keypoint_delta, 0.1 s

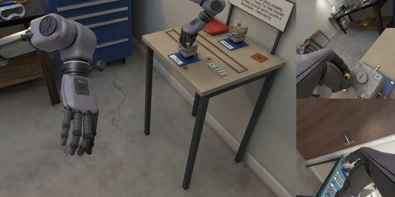R -158 505 438, -36 87 -35, 56 -10 -82, 96, tips 15 -12 123, 26 105 124, 5 106 125, -16 106 122, -40 102 103. L 209 693 1192, 0 100 0, 98 0 18, 14, tips 14 -30 125, 22 -59 126, 5 -59 126, -11 -40 66, -27 -38 59. Base. Camera 797, 2 66 75, 100 -3 0

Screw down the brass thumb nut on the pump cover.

R500500500t500500500 L499501500482499507517499495t501491497i499505498m500502499r500499499l500500500 B500500500
